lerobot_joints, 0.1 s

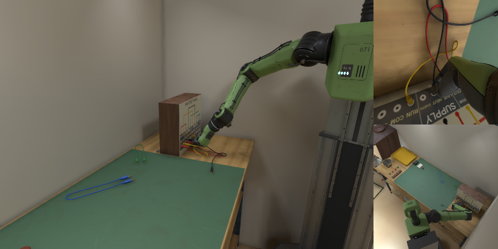R joints -46 69 100 -47 -18, 261 -613 53, 8 -94 -33, 55 32 -78, 0, tips 16 39 124, 17 54 126, 6 45 63, -10 42 56. Torso joints 770. Base. Camera 1001 255 478, -59 -75 -28, -79 62 1
{"j1.pos": -46.5, "j2.pos": 68.6, "j3.pos": 100.3, "j4.pos": -47.4, "j5.pos": -17.9, "grip.pos": 0, "thumb_x.pos": 15.9, "thumb_y.pos": 39.0, "thumb_z.pos": 124.4, "index_x.pos": 16.7, "index_y.pos": 53.7, "index_z.pos": 126.0, "middle_x.pos": 6.2, "middle_y.pos": 44.9, "middle_z.pos": 63.5, "ring_x.pos": -9.8, "ring_y.pos": 42.4, "ring_z.pos": 56.3, "t1.pos": 770.0, "forward.pos": 0.0, "left.pos": 0.0, "turn_left.pos": 0.0}

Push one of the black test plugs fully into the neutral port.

{"j1.pos": -46.5, "j2.pos": 68.4, "j3.pos": 100.8, "j4.pos": -48.3, "j5.pos": -18.3, "grip.pos": 2, "thumb_x.pos": 14.9, "thumb_y.pos": 31.0, "thumb_z.pos": 124.4, "index_x.pos": 14.7, "index_y.pos": 62.7, "index_z.pos": 125.0, "middle_x.pos": 6.2, "middle_y.pos": 43.9, "middle_z.pos": 72.5, "ring_x.pos": -9.9, "ring_y.pos": 41.4, "ring_z.pos": 63.3, "t1.pos": 770.1, "forward.pos": 0.0, "left.pos": 0.0, "turn_left.pos": 0.0}
